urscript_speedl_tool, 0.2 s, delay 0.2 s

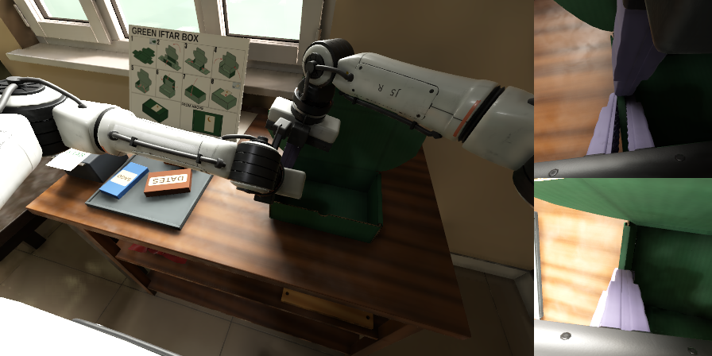R 38 394 391, -21 98 6, 93 22 -30, 0. L 28 433 380, 17 80 57, 96 0 -29, 10. Base. Head 17 47. Camera 481, 0 73 69, 100 0 0

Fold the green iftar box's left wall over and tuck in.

speedl(in_tool([0.000, 0.000, 0.000, 0.00, 0.00, 0.00]), a=5) # right
rq_move(255) # right
speedl(in_tool([-0.001, -0.001, 0.004, 0.01, -0.01, 0.01]), a=5) # left
rq_move(237) # left
set_base([0.000, 0.000, 0.00])
set_head([0.00, 0.00])
